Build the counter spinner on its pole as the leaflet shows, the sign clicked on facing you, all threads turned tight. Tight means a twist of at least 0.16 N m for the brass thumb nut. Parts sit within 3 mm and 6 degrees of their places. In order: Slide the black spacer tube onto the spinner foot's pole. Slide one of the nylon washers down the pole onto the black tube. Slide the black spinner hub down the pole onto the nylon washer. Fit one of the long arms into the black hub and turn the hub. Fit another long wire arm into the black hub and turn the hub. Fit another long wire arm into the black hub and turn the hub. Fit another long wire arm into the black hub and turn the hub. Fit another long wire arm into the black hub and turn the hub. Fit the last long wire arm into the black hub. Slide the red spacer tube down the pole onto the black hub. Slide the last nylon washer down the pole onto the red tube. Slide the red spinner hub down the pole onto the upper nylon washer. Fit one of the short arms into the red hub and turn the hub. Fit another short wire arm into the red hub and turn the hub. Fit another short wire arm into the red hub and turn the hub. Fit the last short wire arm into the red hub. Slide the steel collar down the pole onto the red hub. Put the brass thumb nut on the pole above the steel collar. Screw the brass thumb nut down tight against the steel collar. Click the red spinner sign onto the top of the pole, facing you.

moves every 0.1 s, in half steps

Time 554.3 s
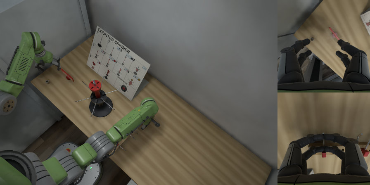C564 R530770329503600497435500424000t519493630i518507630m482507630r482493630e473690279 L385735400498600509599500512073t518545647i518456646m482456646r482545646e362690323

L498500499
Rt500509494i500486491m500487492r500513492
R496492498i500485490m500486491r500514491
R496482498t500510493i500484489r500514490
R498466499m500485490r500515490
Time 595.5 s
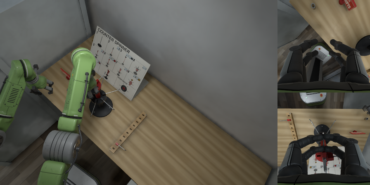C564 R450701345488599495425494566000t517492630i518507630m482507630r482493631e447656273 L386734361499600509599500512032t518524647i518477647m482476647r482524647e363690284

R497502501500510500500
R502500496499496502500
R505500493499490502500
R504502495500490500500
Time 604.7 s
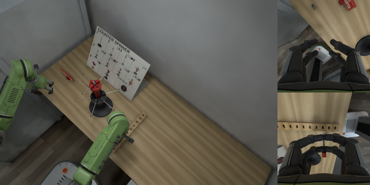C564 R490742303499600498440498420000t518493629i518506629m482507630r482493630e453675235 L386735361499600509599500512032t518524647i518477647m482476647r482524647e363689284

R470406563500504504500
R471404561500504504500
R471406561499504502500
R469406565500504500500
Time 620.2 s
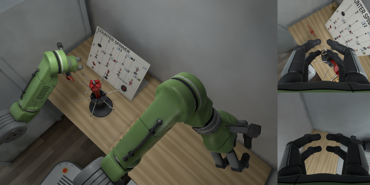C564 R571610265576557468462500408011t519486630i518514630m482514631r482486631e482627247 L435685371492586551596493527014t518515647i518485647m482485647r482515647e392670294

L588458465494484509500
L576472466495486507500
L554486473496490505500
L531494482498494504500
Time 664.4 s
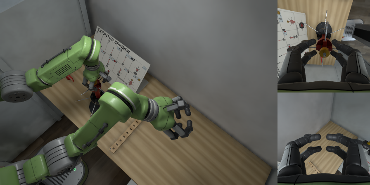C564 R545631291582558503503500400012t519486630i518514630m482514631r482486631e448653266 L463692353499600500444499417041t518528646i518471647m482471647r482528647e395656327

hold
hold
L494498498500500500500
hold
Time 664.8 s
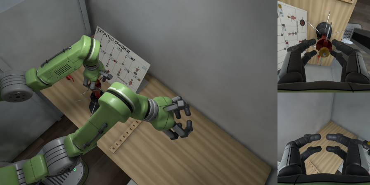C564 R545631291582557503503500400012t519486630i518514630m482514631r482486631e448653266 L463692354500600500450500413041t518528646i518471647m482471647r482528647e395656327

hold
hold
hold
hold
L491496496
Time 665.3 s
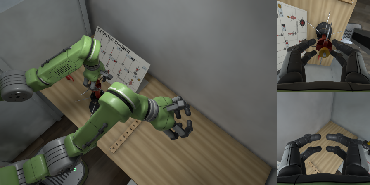C564 R545631291582558503503500400012t519486630i518514630m482514631r482486631e448653266 L463692354500600500450500413041t518528646i518471647m482471647r482528647e395656327

hold
Le492486499
L493498497
hold
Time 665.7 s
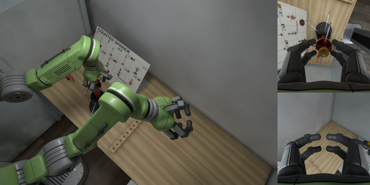C564 R545631291582558503503500400012t519486630i518514630m482514631r482486631e448653266 L463692353500600500450500413041t518528646i518471647m482471647r482528647e395656327

Lt500498500i500503500m500503500r500497500
L494496498500502500500t500496500i500505500m500505500r500495500
L493496497500506500500t500496500i500505500r500495500
L493498497500510500500t500496500i500505500m500505500r500495500
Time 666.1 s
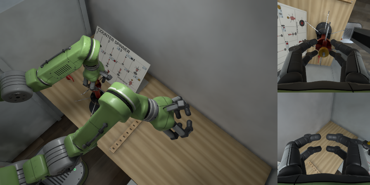C564 R545631291582558503503500400012t519486630i518514630m482514631r482486631e448653266 L463692353500600500448500415033t518525646i518476647m482476646r482524647e395656326

L491498496500514500500t500496500i500505500m500505500r500495500
L491496494500522500500t500496500i500505500m500505500
L491498494501532498500t500498500i500504499m500503499r500496499
L488498493501558498500t500491497i500514495m500515495r500484494
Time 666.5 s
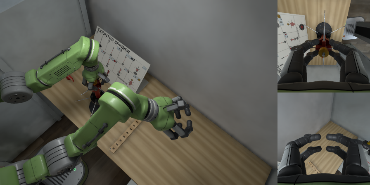C564 R545631291582558503503500400012t519486630i518514630m482514631r482486631e448653266 L463692352500600500435500424024t518521646i518480647m482478647r482523647e395657326

L482498491500586500500t500484493i500524489m500526489r500473488
L480498492499606502500t500484493i500523489m500527488r500471487
L477496493500614500500t500493497i500511495m500523490r500476490
L476496496500618500500t500510505i500484507m500502501r500498501
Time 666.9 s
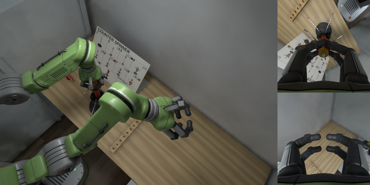C564 R545631291582558503503500400012t519486630i518514630m482514631r482486631e448653266 L460692351500600500401500485000t518509642i518497639m482480646r482520646e392658325

L476496501500618500500
L477496504500618500500
L480498507500616500500r500496499
L483500510499616502500m500506499r500496499
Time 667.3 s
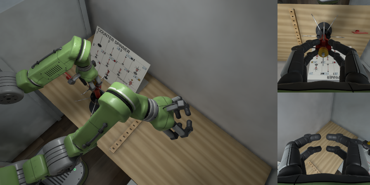C564 R545631291582558503503500400012t519486630i518514630m482514631r482486631e448653266 L456692352501600500424501565021t518519646i518482646m482477648r482521648e388656324

L484500513501618503500r500495499
L488500514500618500500m500507498
L491500516500616500500m500507498
L496500516500616500500m500507497r500494498
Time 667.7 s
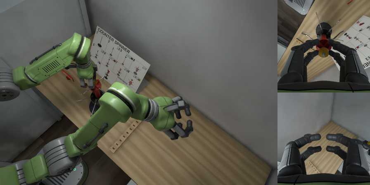C564 R545631291582558503503500400012t519486630i518514630m482514631r482486631e448653266 L455692356500600500511500599021t518519646i518482646m482479647r482522648e386651326

L500498517500618500500m500508498r500493498
L502498516500618500500
L505498513501618498500r500491497
L509498510501618498500e510478506
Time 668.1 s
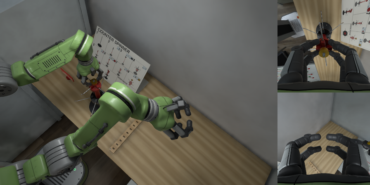C564 R545631291582558503503500400012t519486630i518514630m482514631r482486631e448653266 L456692359500600499577501564021t518519646i518481646m482480647r482522648e387645327

L510498506501616498500m500508497r500490497e515486506
L512498503501618498500r500489497e517490505
Re504498502 L513498499501618498500e520496504
L513498495500618500500r500488496e517494500
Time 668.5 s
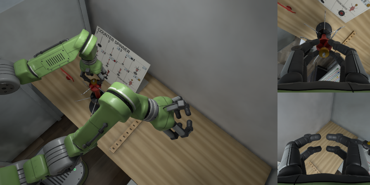C564 R545631291582557503503500400012t519486630i518514630m482514631r482486631e448653266 L460692360500600500596500473021t518519646i518481646m482480647r482523647e390642328

L513498490500616500500m500508497r500487496e513490499
Re502498501 L510498487501616498500e512496496
L506498485501612498500r500486496e507494494
Re500496500 L502498486500590500500m500509497e508500497
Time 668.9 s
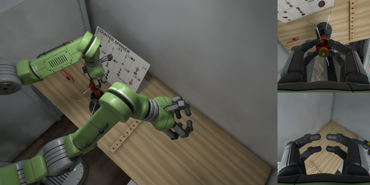C564 R545631291582558503503500400012t519486630i518514630m482514631r482486631e448653266 L463692357500600500546500411021t518519646i518481646m482479647r482521647e392641327

L498498488500562500500r500486496e505502498
L496498494500532500500m500510497r500486495e503500499
Lm500511497
Lr500486495
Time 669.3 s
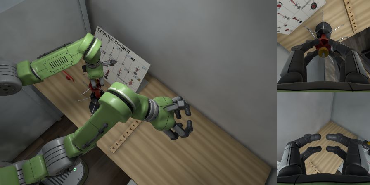C564 R545631291582558503503500400012t519486630i518514630m482514631r482486631e448652266 L464692356500600500527500404021t518519646i518481646m482479647r482521647e392641327

Lm500512497r500485495
Lt500504500i500496500m500509497r500489496
L494496500500496500500t500509500i500490500m500503498r500495497
L493496501500494500500t500509500m500501498r500497497
L493498501501490498500m500500498r500498497
L493496501501486498500m500499498r500499497
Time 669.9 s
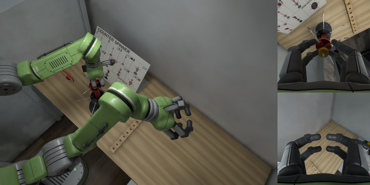C564 R545631291582558503503500400012t519486630i518514630m482514631r482486631e448652266 L463692357500600500531500405039t518528647i518473646m482478646r482522646e392642327

L493496501500484500500m500497499r500500498
L493496501500480500500m500496500r500501499
L492498503500462500500m500495502r500502501
L491498507500440500500m500496502r500503501
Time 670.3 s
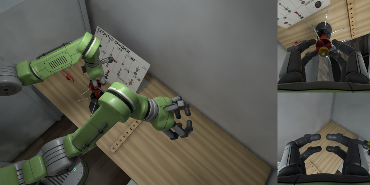C564 R545631291582557503503500400012t519486630i518514630m482514631r482486631e448652266 L463692357500600500543500410041t518528647i518472646m482475645r482523644e392643327

L487500510500416500500r500505502
L484498508500398500500
L480498507500390500500
L479500504500390500500
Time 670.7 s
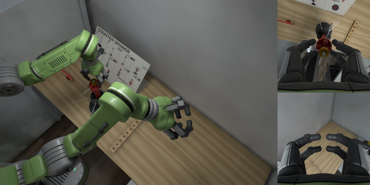C564 R545631291582558503503500400012t519486630i518514630m482514631r482486631e448652266 L461692359500600500593500463041t518529647i518472646m482472646r482528646e391647328

L478500500500390500500
L479498498500388500500
Re502502501 L481498494500388500500e492510499
L480498492499388502500
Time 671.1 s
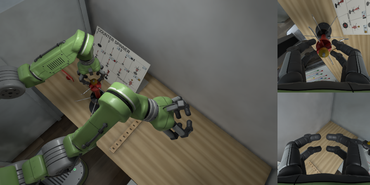C564 R545631291582558503503500400012t519486630i518514630m482514631r482486631e448652266 L457692359501600500590499543041t518529647i518472646m482472646r482528646e389652328

L482498486499390502500
L485500485500388500500
L489498485500388500500
L492500484499390502500
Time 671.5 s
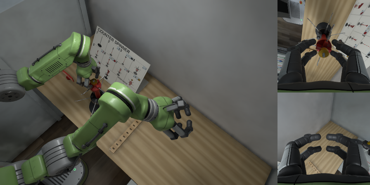C564 R545631291582557503503500400012t519486630i518514630m482514631r482486631e448652266 L455692357500600500530500596041t518529647i518472646m482472646r482528646e388657327

L494498483500390500500
L497498481500388500500
L500498483500388500500
L504498484498388499500
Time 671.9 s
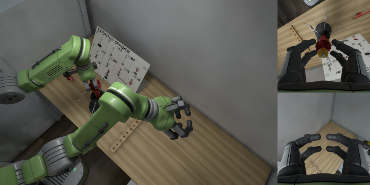C564 R545631291582558503503500400012t519486630i518514630m482514631r482486631e448652266 L455692354500600500460500591041t518529647i518472646m482472646r482528646e388658325

L508496486498390499500
L509498489500390500500
L511498494500388500500
L512498496500388500500
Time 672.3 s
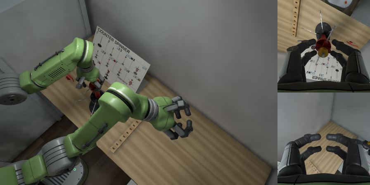C564 R545631291582557503503500400012t519486630i518514630m482514631r482486631e448652266 L458692351500600500403500523041t518529647i518472646m482472646r482528646e391657325

L512496498500388500500
L511496500501388498500
L509498506501390498500
L508498507501394498500
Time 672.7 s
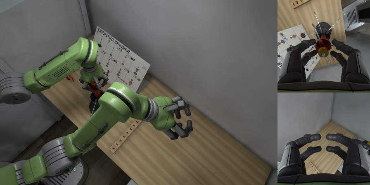C564 R545631291582557503503500400012t519486630i518514630m482514631r482486631e448653266 L461692351499600500412499453041t518529647i518472646m482472646r482528646e394657325

L503496508501414498500
L500496506501442498500
L497498503500470500500
L494496500500490500500
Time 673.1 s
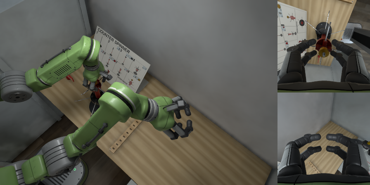C564 R545631291582558503503500400012t519486630i518514630m482514631r482486631e448653266 L463692353500600500449500414041t518529647i518472646m482472646r482528646e395656326

hold
L494498498
L494498498
Lt500497500i500502500m500503500r500498500
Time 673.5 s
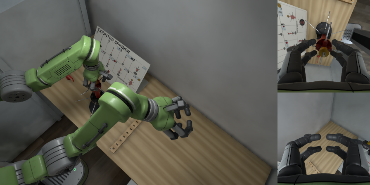C564 R545631291582558503503500400012t519486630i518514630m482514631r482486631e448652266 L463692353500600500451500413041t518529647i518472646m482472646r482528646e395656326

L493498497500502500500t500495500i500504500m500505500r500496500
L494498498501506498500
L495498496501510498500t500495500i500504500m500505500r500496500
L493496495500514500500t500495500i500504500m500505500r500496500
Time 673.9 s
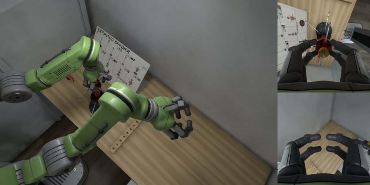C564 R545631291582558503503500400012t519486630i518514630m482514631r482486631e448652266 L463692353500600500447500415032t518523646i518475646m482477646r482524646e395656326

L491496494500516500500i500504500
L491498494500524500500i500504500m500499500r500501500
L490498494500548500500t500498499i500503499m500505498r500496499
L484498491500574500500t500493497i500511496m500514495r500488496
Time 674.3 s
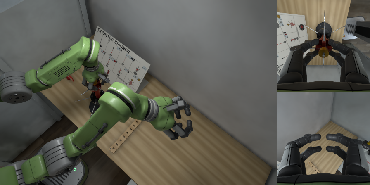C564 R545631291582558503503500400012t519486630i518514630m482514631r482486631e448652266 L463692352500600500430500428024t518519646i518480646m482478647r482524646e395657326

L480498490500594500500t500487495i500518493m500522492r500479493
L478498491500606500500t500486494i500520492m500524490r500477491
L476496495500610500500t500492497i500512495m500522491r500479492
L477496497499610502500t500511505i500487506m500501501r500499501
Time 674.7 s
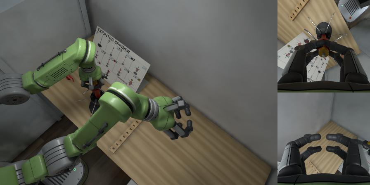C564 R545631291582558503503500400012t519486630i518514630m482514631r482486631e448652266 L460692351501600500400501494000t518508642i518495640m482480646r482520645e392658325

L478496502499610502500r500499501
L479498504500612500500t500510504
L480500507500612500500m500503500r500497501
L483498510500612500500r500496500
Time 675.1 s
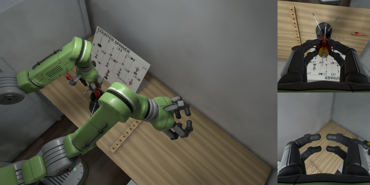C564 R545631291582558503503500400012t519486630i518514630m482514631r482486631e448652266 L456692352500600500421500561020t518519647i518482646m482478647r482522647e388656324

L486498514500610500500m500505499r500495500
L489500515500610500500
L493500517500612500500m500506498r500495499
L498498516500612500500m500507498r500495499
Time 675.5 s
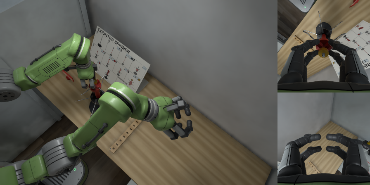C564 R545631291582558503503500400012t519486630i518514630m482514631r482486631e448652266 L455692355500600500501500600022t518519647i518481646m482478648r482521648e386652326

L500498515502610501500r500494498
L503500514502610501500m500507498
L506498511501610498500m500508498r500493498
L508498507499612497500r500493498
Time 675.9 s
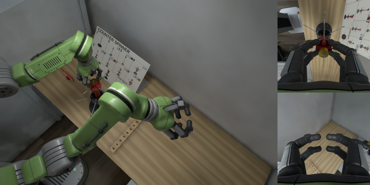C564 R545631291582557503503500400012t519486630i518514630m482514631r482486631e448652266 L456692359500600500573500568022t518519647i518481646m482479647r482521648e387646327

L510498506500612500500
Re502498501 L512498503500610500500m500508498r500491497e517484507
L513498499501610498500m500508497e514494503
Re502496501 L512498496501612498500r500490497e514498502
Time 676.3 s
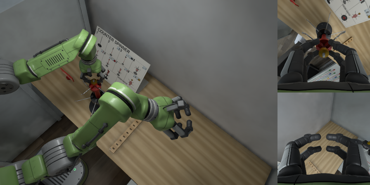C564 R545632291582558503503500400012t519486630i518514630m482514631r482486631e448652266 L459692360500600500600500494022t518519647i518481646m482479647r482522647e390642328

L510498491501612498500m500509497r500490497e513494499
Re502498501 L509498489500610500500e513496499
Re502496501 L508498486500610500500m500509497r500489496e512498498
L504498484501604498500m500510497e506496496
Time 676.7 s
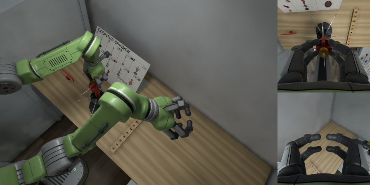C564 R545631291582558503503500400012t519486630i518514630m482514631r482486631e447652266 L463692358499600500564500423022t518519647i518481646m482479647r482521647e392641328

Re507504505 L501498487501580498500r500488496e504494495
L497498490500552500500e503492499
L496498494500526500500r500488496e502494501
L494498498m500511496
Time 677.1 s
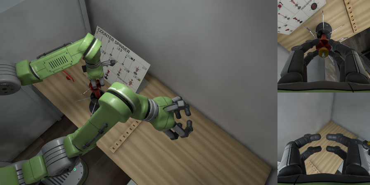C564 R545631291582558503503500400012t519486630i518514630m482514631r482486631e448652266 L464692356500600500526500403022t518519647i518481646m482479647r482521647e392640327

Lm500512496r500487496
L494496500498500499500
hold
L494498500500500500500m500512496r500486496
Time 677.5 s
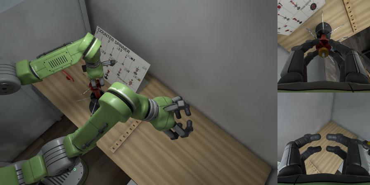C564 R545631291582558503503500400012t519486630i518514630m482514631r482486631e447652266 L464692357500600500526500403022t518519647i518481646m482479647r482521647e392640327

Lt500503500i500497500m500509496r500489496
L494498500500498500500t500509500i500491500m500503497r500495496
L494498500500494500500t500509500i500490500m500501497r500497497
L494496500500490500500i500493500m500500498r500499497
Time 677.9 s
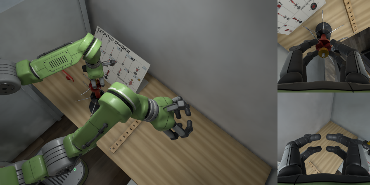C564 R545631291582558503503500400012t519486630i518514630m482514631r482486631e447652266 L464693357500600500528500404035t518526647i518475647m482479645r482522646e392640327

L494496500500488500500m500499499r500500498
L493496501500486500500m500498500r500501499
L493498501500480500500m500497500r500502500
L492498503500462500500m500495502r500503501
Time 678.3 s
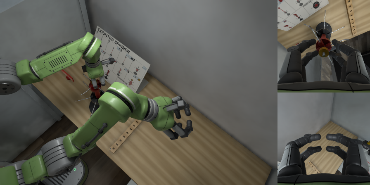C564 R545631291582557503503500400012t519486630i518514630m482514631r482486631e447652266 L463692357500600500538500408041t518528647i518472647m482477645r482523644e392640327

L491498507500440500500m500495502r500504502
L487498510500416500500r500504502
L484500508500398500500r500503501
L480498507502390501500
